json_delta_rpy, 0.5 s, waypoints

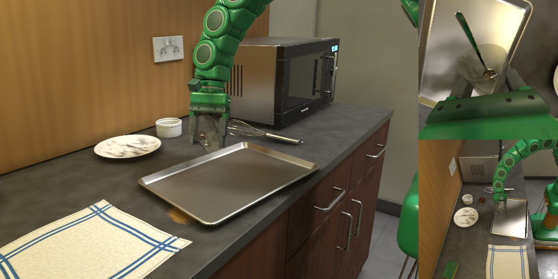R 602 285 79, -11 29 -95, 92 39 1, 67. Camera 68 906 374, 61 -72 -33, -77 -64 -2

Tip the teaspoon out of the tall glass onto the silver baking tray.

{"arm": {"position": {"x": -20.8, "y": -37.9, "z": -12.4}, "rotation": {"roll": -19.1, "pitch": -7.5, "yaw": 6.8}, "grip": 0.60}}
